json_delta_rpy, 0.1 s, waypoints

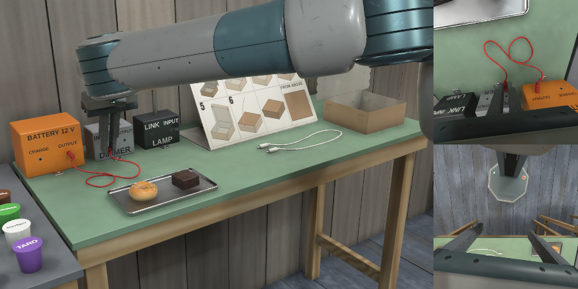R 362 22 332, 0 0 -100, 0 100 0, 128. L 799 448 54, 30 5 -95, -14 99 0, 12. Base. Camera -399 702 522, 84 -40 -36, -43 -90 -2

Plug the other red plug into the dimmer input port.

{"right": {"position": {"x": 0.4, "y": -0.2, "z": -0.2}, "rotation": {"roll": 0.1, "pitch": -0.1, "yaw": 0.0}}, "left": {"position": {"x": 14.8, "y": -1.3, "z": -0.8}, "rotation": {"roll": 0.4, "pitch": 0.1, "yaw": -0.1}, "grip": 0.00}, "base": {"forward": 0.6, "left": -0.2, "turn_left": 0.0}}
